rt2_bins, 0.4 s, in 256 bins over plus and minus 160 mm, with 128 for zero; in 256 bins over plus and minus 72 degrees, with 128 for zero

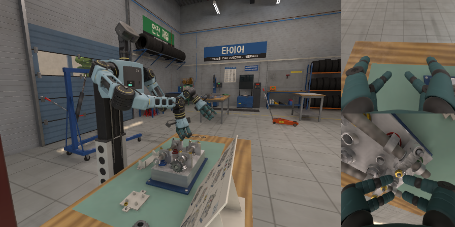R 490 -44 145, 16 13 -98, -63 78 0, 15, tips 19 -16 109, 19 15 109, -19 15 109, -19 -15 109. L 592 204 245, 70 3 -71, 2 -100 -2, 112, tips 19 66 131, 19 -66 131, -19 -22 132, -19 23 131. Base. Camera 806 -949 463, -40 90 -17, 91 41 -1

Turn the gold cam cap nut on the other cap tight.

0 114 131 127 129 128 218 221 128 128 128 128 128 128 128 128 128 128 128 128 128 128 128 128 128 128 0 128 128 128 128 128 128 128 128 128 128 128 128 128 128 128
